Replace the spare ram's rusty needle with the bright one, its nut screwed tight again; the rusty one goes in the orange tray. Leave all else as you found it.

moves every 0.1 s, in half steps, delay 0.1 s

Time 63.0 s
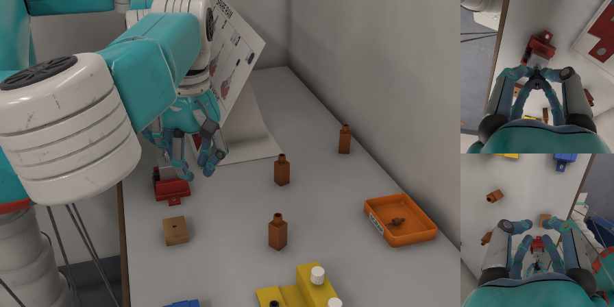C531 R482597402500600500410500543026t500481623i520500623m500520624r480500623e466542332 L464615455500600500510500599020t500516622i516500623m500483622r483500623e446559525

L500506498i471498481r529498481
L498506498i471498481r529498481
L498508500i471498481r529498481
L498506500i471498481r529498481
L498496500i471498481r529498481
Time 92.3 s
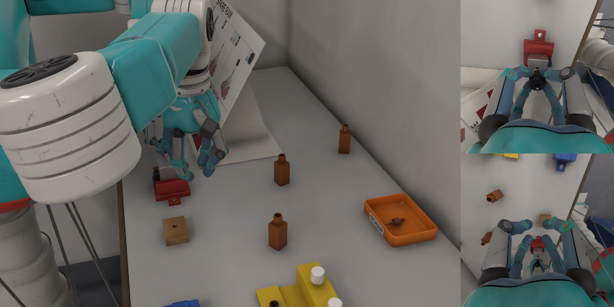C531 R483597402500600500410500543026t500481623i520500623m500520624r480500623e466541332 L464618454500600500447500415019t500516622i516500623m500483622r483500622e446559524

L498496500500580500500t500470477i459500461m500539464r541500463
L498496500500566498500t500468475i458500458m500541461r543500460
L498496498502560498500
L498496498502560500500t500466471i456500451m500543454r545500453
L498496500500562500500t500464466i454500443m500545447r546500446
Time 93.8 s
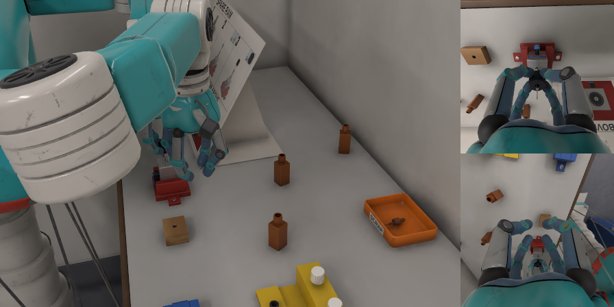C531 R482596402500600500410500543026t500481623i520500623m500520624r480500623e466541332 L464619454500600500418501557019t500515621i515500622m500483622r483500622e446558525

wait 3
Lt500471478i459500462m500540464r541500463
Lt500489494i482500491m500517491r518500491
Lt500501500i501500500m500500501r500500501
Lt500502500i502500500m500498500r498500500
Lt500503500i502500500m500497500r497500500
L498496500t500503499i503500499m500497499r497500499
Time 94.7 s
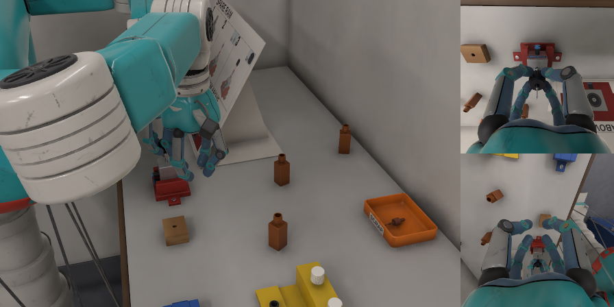C531 R482597402500600500410500543026t500481623i520500623m500520624r480500623e466541332 L464618454500600500415500553024t500518622i518500623m500481623r481500623e446558525

L498486498t500511501i511500500m500490500r490500500
L500470498t500509501i511500500
L500448498m500493501
L498430502i504500500
L498422511t500501500r499500500
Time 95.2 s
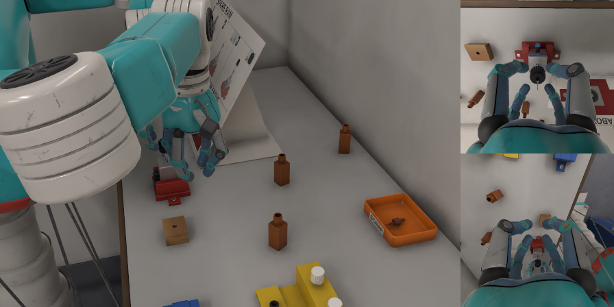C531 R482597402500600500410500543026t500481623i520500623m500520624r480500623e466541332 L464611454500600500416500554043t500528623i529500623m500472623r471500623e446553525

L496426525
L496446558
L497468588
L496482604
L496484604
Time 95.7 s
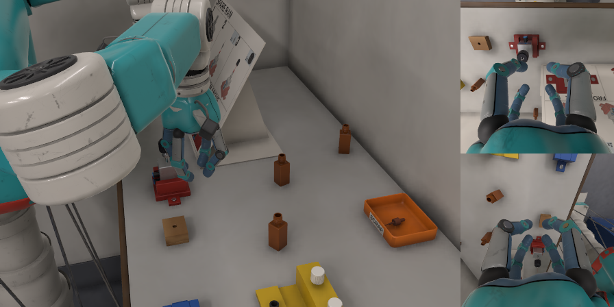C531 R482597402500600500410500543026t500481623i520500623m500520624r480500623e466541332 L463597466500600500415500553044t500529623i529500623m500471623r471500623e443547536

L497484596
L497486588
L497490563
L497492539
L499494516
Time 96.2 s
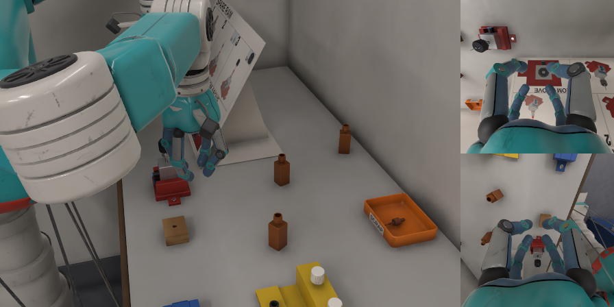C531 R482596403500600500410500543026t500481623i520500623m500520624r480500623e466541332 L463594490500600500415500553044t500529623i529500623m500471623r471500623e435547557

hold
hold
L498498498
hold
hold
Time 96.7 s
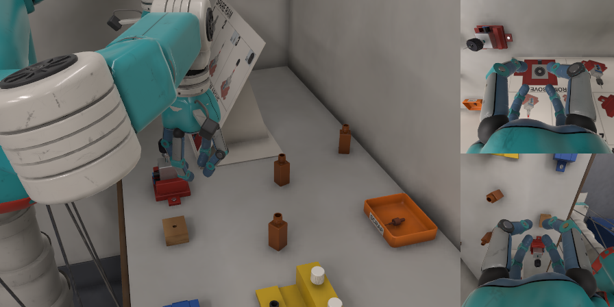C531 R482597402500600500410500543026t500481623i520500623m500520624r480500623e466541332 L463594493500600500416500553044t500529623i529500623m500471623r471500623e433546559

hold
hold
hold
hold
hold
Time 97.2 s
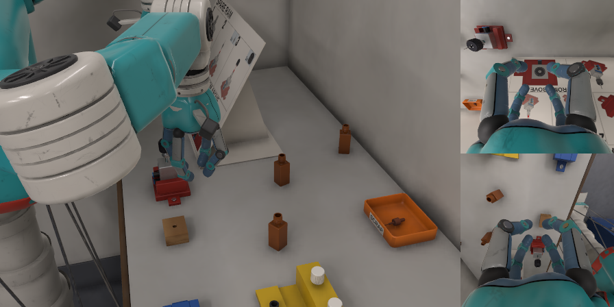C531 R482597402500600500410500543026t500481623i520500623m500520624r480500623e466541332 L463594493500600500416500553044t500529623i529500623m500471623r471500623e434546559

done
